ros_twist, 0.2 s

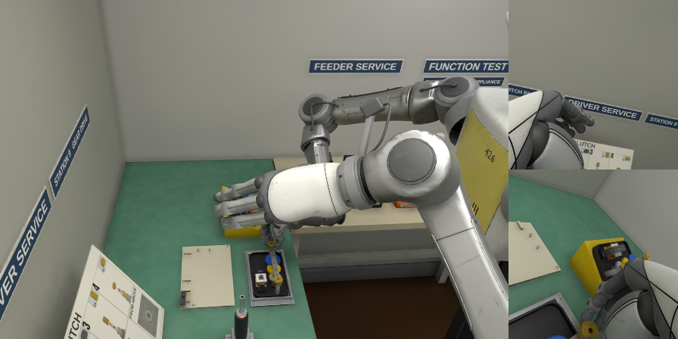R 535 -173 874, 1 -3 -100, 56 -83 3, 15, tips 16 34 134, 26 65 135, 6 65 135, -11 47 60. L 586 266 1394, 34 -66 -67, -90 -44 -3, 104, tips 9 10 133, 25 -112 135, 7 -113 135, -11 -113 131. Camera 600 762 1776, 0 -83 -56, -100 -2 4

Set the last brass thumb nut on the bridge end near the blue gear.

right_twist: {linear: {x: -0.003, y: 0.004, z: -0.001}, angular: {x: 0.05, y: 0.00, z: -1.07}}
right_gripper: {position: 0.001}
right_thumb: {thumb_x: 0.000, thumb_y: -0.059, thumb_z: 0.015}
right_index: {index_x: 0.006, index_y: 0.022, index_z: 0.005}
right_middle: {middle_x: 0.001, middle_y: 0.028, middle_z: 0.010}
right_ring: {ring_x: 0.000, ring_y: 0.000, ring_z: 0.000}
left_twist: {linear: {x: 0.000, y: 0.001, z: 0.000}, angular: {x: 0.00, y: 0.00, z: 0.00}}
left_gripper: {position: 0.104}
left_thumb: {thumb_x: 0.000, thumb_y: 0.000, thumb_z: 0.000}
left_index: {index_x: 0.000, index_y: 0.000, index_z: 0.000}
left_middle: {middle_x: 0.000, middle_y: 0.000, middle_z: 0.000}
left_ring: {ring_x: 0.000, ring_y: 0.000, ring_z: 0.000}
